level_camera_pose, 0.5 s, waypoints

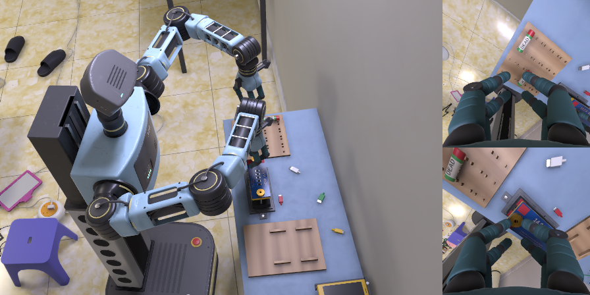R -21 1297 926, -5 100 -6, 72 0 -69, 14, tips 19 -15 131, 19 16 131, -19 15 131, -19 -15 131. L -18 1260 1146, 0 100 -1, 62 -1 -79, 17, tips 19 17 131, 19 -17 131, -19 -17 130, -19 17 131. Base. Camera 1411, -7 80 60, 100 9 0
R495824481495600494572500431014t500500500i500500500m500500500r500500500 L496815537500600499562499421017t500500500i500500500m500500500r500500500 B500500500

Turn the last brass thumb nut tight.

R500825481503600493590500544015m500499500r500501500 Li500499500r500499500
